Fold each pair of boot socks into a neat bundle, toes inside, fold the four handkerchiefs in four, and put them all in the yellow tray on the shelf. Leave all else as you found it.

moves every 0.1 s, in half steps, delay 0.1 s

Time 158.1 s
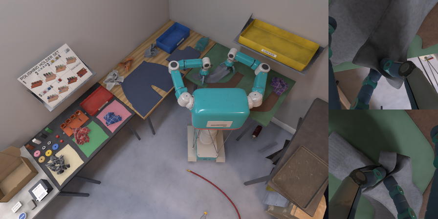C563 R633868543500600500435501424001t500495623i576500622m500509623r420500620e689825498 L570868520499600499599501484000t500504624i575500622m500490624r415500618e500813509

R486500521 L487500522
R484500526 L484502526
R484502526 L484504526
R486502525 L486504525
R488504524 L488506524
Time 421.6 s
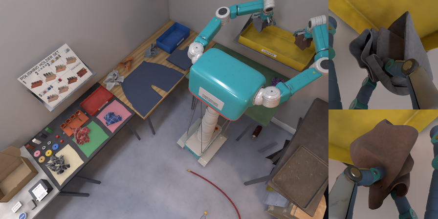C563 R735744504536585539557447563006t500493621i575500622m500513624r425500622e706717414 L678744555536585539443553437002t500505622i575500622m500490622r416500618e589715533

R526520529504498496500 L522522527506498495500
R521532528504498496500 L522536525504500496500
R516540523504500496500 L517540521504500496500
R514540515 L514538515
R509528509504500498500 L509528509
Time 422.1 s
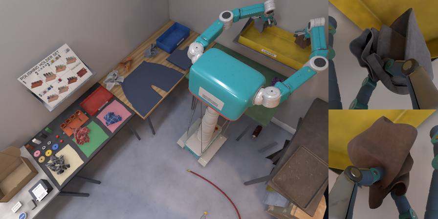C563 R743752513538582543554442561006t500493621i575500622m500513624r425500622e703723421 L685752562538582543446558439002t500505622i575500622m500490622r416500618e594720529

R503516505 L503518505502500499500
R498506501 L500506500
hold
hold
hold
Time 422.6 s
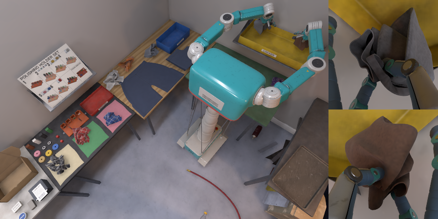C563 R744757514539581544554441560006t500493621i575500622m500513624r425500622e703726422 L687757564539581544447559439002t500505622i575500622m500490622r416500618e596723529

hold
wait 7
R497498499 L499498498
R497502499 L499502498
R497506499 L499506498
R498508501499498498500 L500508500
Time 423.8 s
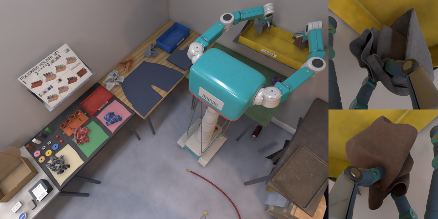C563 R744757514539581544554441560006t500493621i575500622m500513624r425500622e703726422 L687757564539581544447559439002t500505622i575500622m500490622r416500618e596723528

R498508501 L500508500
R499508498 L499508498
R499508498 L499508498
R499508498 L501506497
R497508499 L499506498
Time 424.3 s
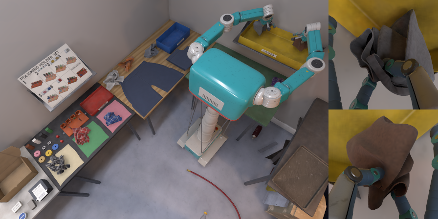C563 R744760515539581544553441561006t500493621i575500622m500513624r425500622e703727422 L687760564539581544447559439002t500505622i575500622m500490622r416500618e596725529

R497508499 L499508498
R497508499500500500500 L498508496
R496508497498500501500 L498508496498500501500
R498508496 L496508497
R498508496 L496508497
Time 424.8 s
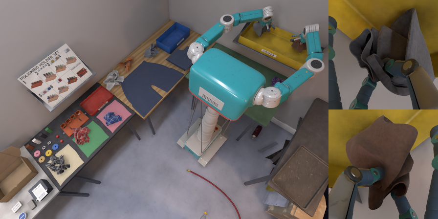C563 R744764515539581544553442561006t500493621i575500622m500513624r425500622e703729422 L688763564539581544447558439002t500505622i575500622m500490622r416500618e596726528

R496508497499500503500 L496508497499500503500
R496508497 L496508497
R496506497498500501500 L497508495498500501500
R496506496 L496506496
R495506494498498501500 L495506494498500501500
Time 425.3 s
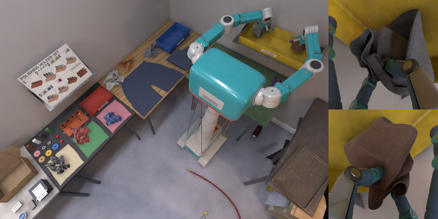C563 R744767515537582543554443562006t500493621i575500622m500513624r425500622e703730423 L687767564537582543446557438002t500505622i575500622m500490622r416500618e596728528

R495508494 L495506494
R495506494498500501500 L496508493498500501500
R497506495 L496506496498500501500
R496506496499500503500 L493506495499500503500
R495506494499500503500 L493506495499500503500
